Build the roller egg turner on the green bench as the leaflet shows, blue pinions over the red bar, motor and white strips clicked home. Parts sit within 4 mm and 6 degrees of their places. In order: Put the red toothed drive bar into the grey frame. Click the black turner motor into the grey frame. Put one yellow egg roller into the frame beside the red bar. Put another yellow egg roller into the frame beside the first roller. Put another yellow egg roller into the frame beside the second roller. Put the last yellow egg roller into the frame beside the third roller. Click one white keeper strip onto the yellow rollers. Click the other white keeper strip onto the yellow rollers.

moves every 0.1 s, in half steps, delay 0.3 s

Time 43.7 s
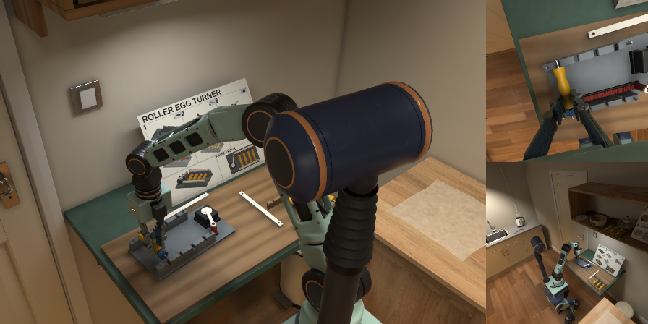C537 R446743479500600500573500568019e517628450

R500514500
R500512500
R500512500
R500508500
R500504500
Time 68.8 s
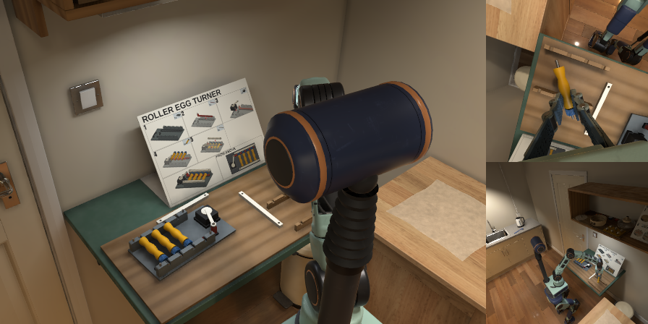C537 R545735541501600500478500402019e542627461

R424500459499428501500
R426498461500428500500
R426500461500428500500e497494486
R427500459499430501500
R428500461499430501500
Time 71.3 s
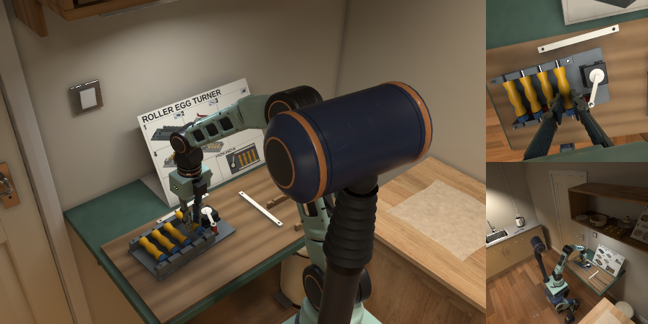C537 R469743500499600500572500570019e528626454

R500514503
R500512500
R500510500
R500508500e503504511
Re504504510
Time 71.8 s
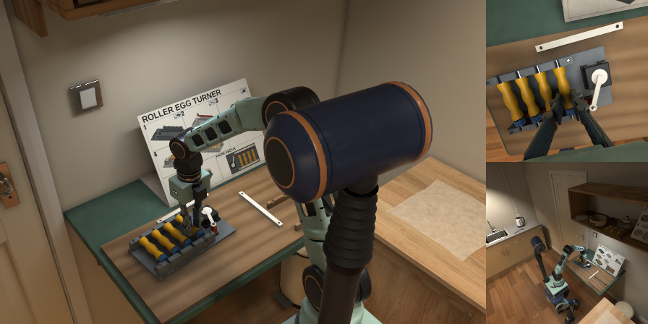C537 R469746500500600501572500570019e527627455

hold
hold
hold
R500502500500500500510
R500500500
hold
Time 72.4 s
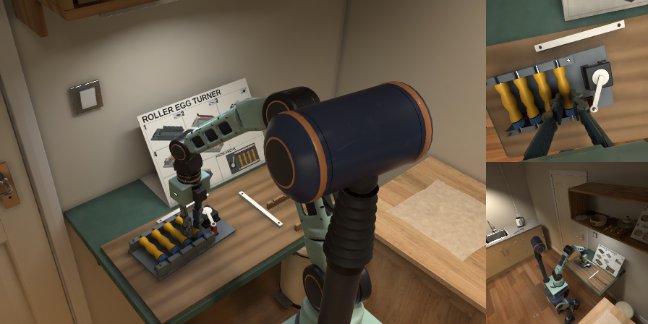C537 R469747500500600501572499570019e527627457

R501496499
R501482499
R501466501
R508450509
R520442517500500500496
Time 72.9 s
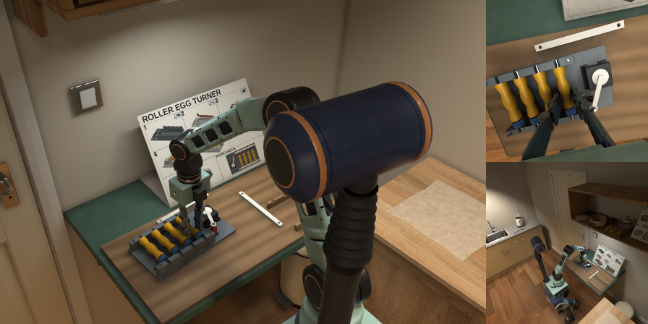C537 R469747500500600501572499570029e527627457

R543456533500502500500
R564478549499504499500
R577492562499504499500
R583498568500504500500
R590500569500504500500
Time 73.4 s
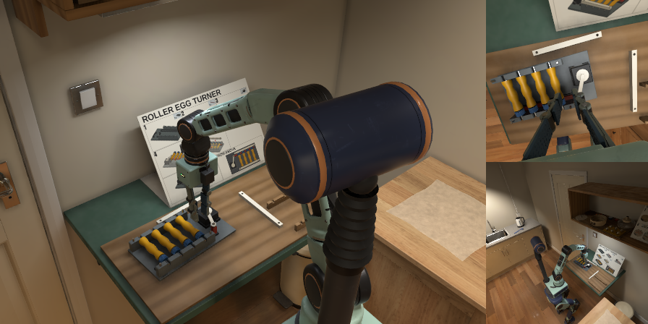C537 R476735505500600501573499569025e533623452

R591502570500506500500
R588504570
R584510566499504499500
R570528555500504497500
R553544543501504499500
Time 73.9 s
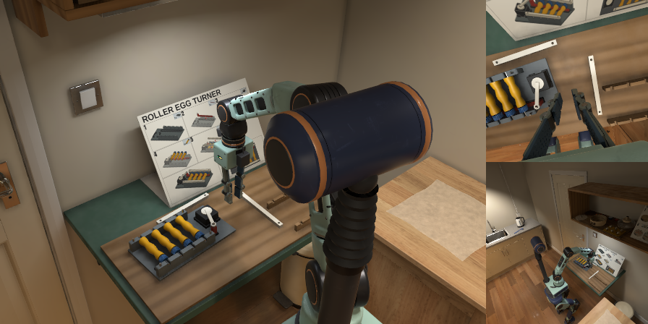C537 R500734524500600500576500566025e541624456

R529544524
R514538509
R503522500
hold
hold
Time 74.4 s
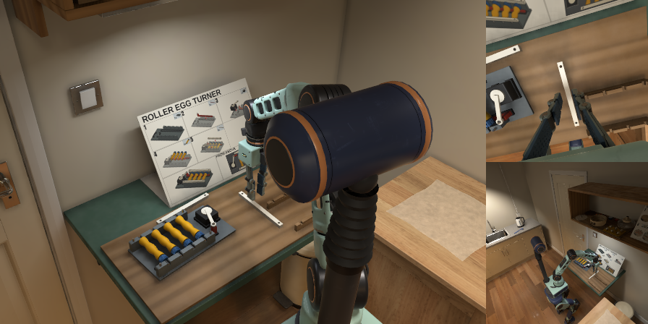C537 R515743535500600499577500564025e545629465

hold
hold
R499516501
R499530501
R500536500
R500532500500502500481
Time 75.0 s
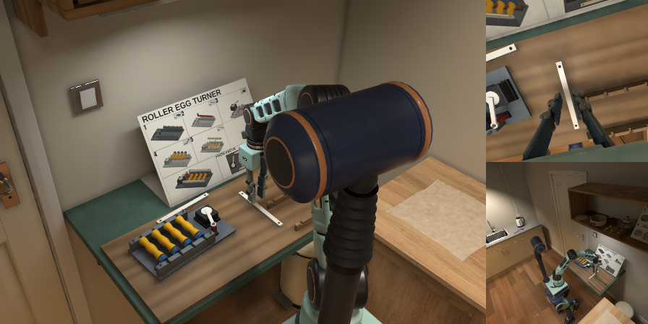C537 R515745535501600500577500564025e545630466

R500520500
R500508500
hold
hold
hold
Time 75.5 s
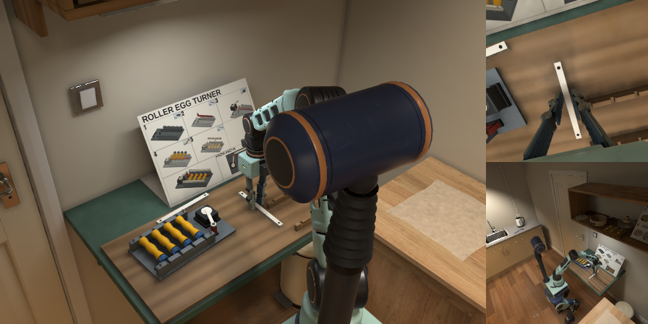C537 R515753535501600500578500563017e544632469

hold
hold
R500480500
R499456499
R490430496500506500500
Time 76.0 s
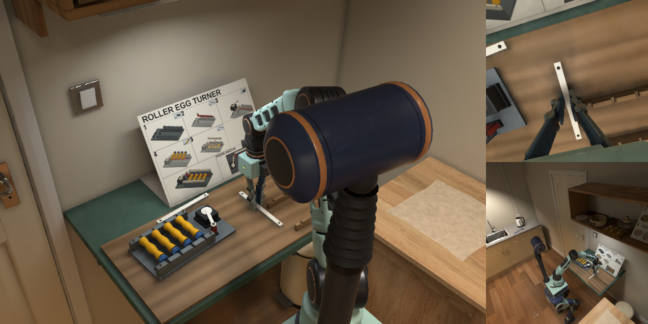C537 R515753535501600500578500563013e544632469

R479420490500514500500
R449440477500532500500e486482472
R421468465499550501500
R400488455497564500500
R387496450500572500500
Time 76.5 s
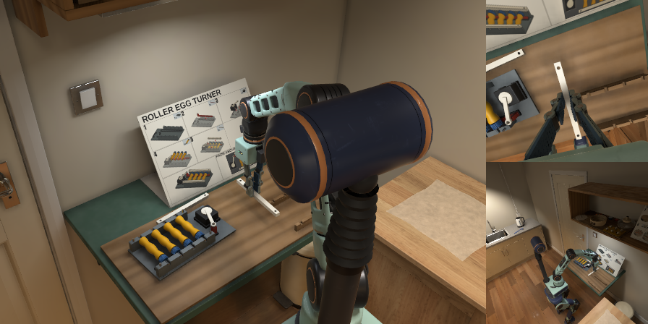C537 R511738534501600501583499556013e544628463

R383500449500574500500
R383500449499576501500
R386500449499576501500
R386500449499574501500
R389500449500572500500
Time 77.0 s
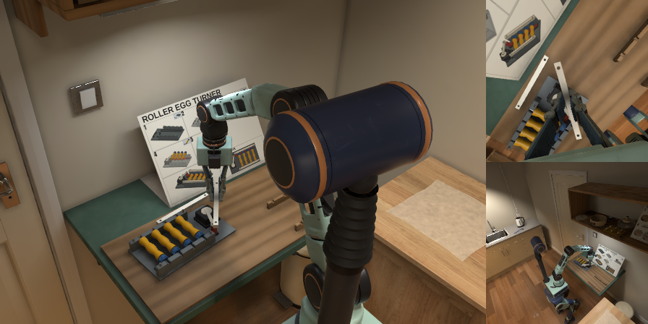C537 R482735521501600500600499496013e531627458

R399504453500568500500
R424512465501550501500
R456518481500530503500
R483512494
hold
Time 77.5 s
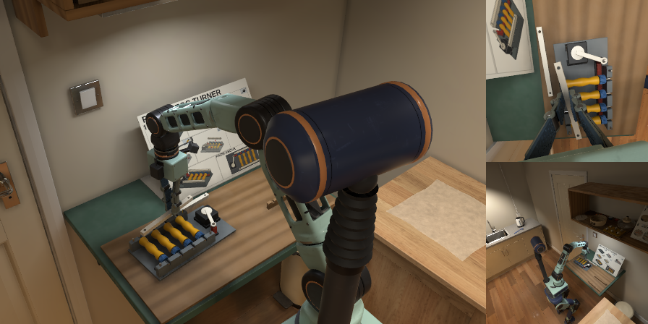C537 R452736508501600499576499435013e514632454

R499500499500500500500
R500500500
hold
R500504500
R499510499501502499500
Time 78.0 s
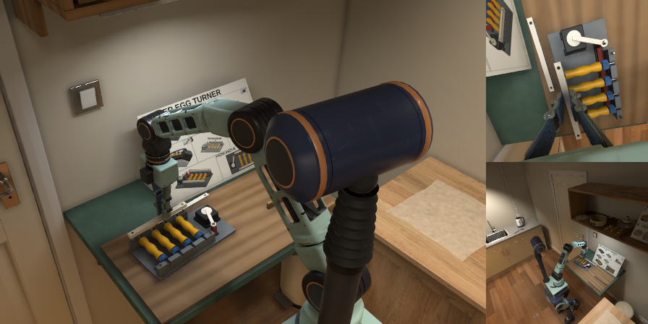C537 R449738506500600499570499429013e510633454

R499514499
R499512499
R501512499
R501512499
R500512500
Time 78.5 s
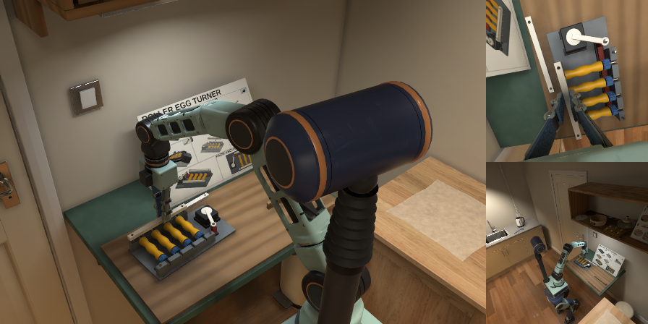C537 R448740506501600500569499428013e509634454

R500510500
R500506500
hold
hold
R500516500
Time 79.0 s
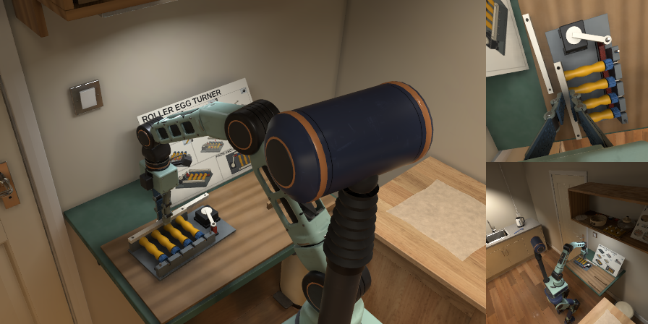C537 R449742506501600500569499428013e509635454

R500524500
R500530500
R500530500
R500514500
R500498500
R500494500
hold
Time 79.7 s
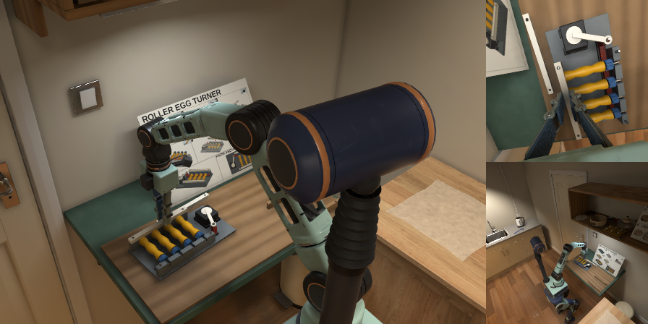C537 R449742506500600500569500428013e508635455

hold
R500496500500500500511
R500498500
R500500500
R500502500
R503486503
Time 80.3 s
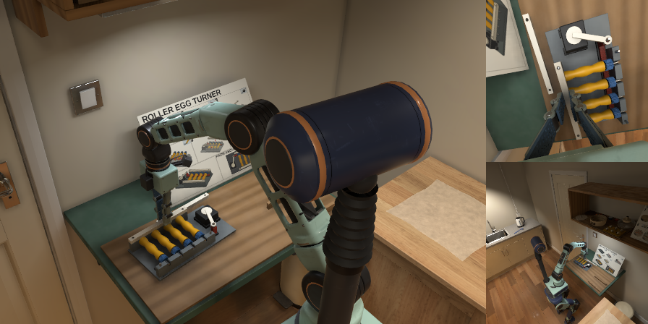C537 R449742506500600500569500428014e509634454

R506468509
R512462530
R521468553500500500503
R530486574e511518537
R534504584e508528548
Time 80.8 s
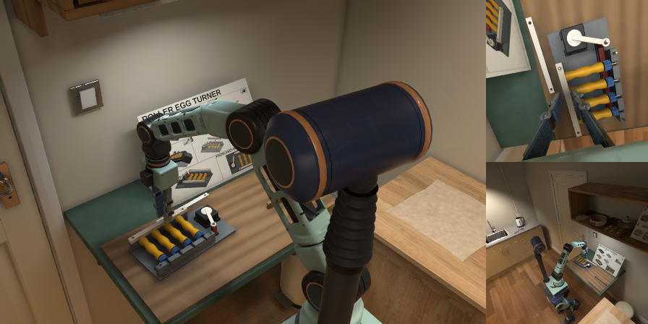C537 R449739507500600500569500428024e510634454

R533526580501502499500e501534547
R525542563501502499503e497534540
R515546538
R507540518
R501524504
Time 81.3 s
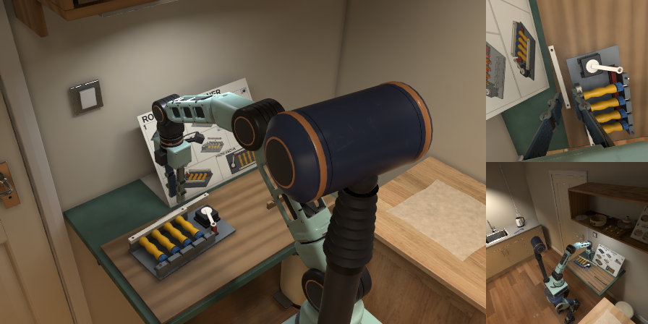C537 R457737526501600500569499428026e512639463

hold
hold
hold
R500516500
R500530500
